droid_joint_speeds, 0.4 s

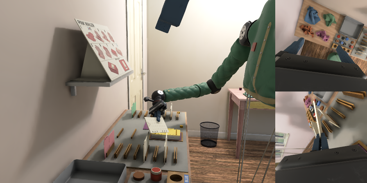R joints 12 49 -33 111 -76 56 -25, 599 -168 149, 2 89 -45, 70 -33 -63, 4. L joints 33 111 -29 105 105 -70 7, 586 761 604, 36 2 -93, 4 -100 0, 110. Torso joints 870. Base. Camera 599 1050 573, 9 -97 -21, -100 -9 -1

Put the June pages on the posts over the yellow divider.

[-0.31, 0.07, 0.26, -0.03, 0.45, -0.19, 0.09, 1.00, 0.00, 0.00, 0.00, 0.00, 0.00, 0.00, 0.00, 0.00, 0.000, 0.000, 0.000, 0.000]
